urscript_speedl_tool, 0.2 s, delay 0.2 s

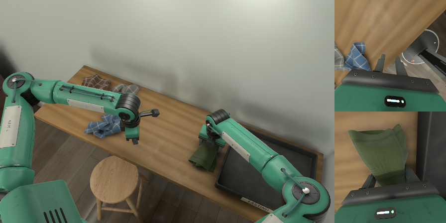R 193 911 481, 1 100 0, 90 -1 -43, 75. L -128 819 474, 1 100 0, 7 0 -100, 30. Base. Camera 927, 0 80 60, 100 0 0

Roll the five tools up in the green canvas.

speedl(in_tool([-0.001, 0.008, -0.001, 0.00, 0.00, 0.00]), a=5) # right
rq_move(104) # right
speedl(in_tool([0.000, 0.000, 0.000, 0.00, 0.00, 0.00]), a=5) # left
rq_move(184) # left
set_base([0.000, 0.000, 0.00])
